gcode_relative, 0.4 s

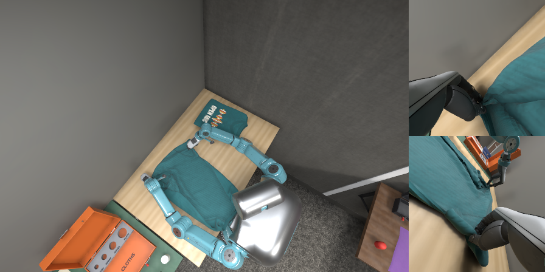R 674 -188 29, 19 -8 -98, 39 92 0, 0, tips 19 46 123, 19 61 123, 4 49 126. L 770 172 28, 0 0 -100, -100 2 0, 0, tips 15 -33 124, 21 -48 125, 4 -47 125. Base. Camera 279 205 1385, 25 -34 -91, -83 -55 -2

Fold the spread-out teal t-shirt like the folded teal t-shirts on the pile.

T2 G91 G1 X-6.7 Y33.8 Z0.6 A0.0 B-0.1 C2.5 S0.0
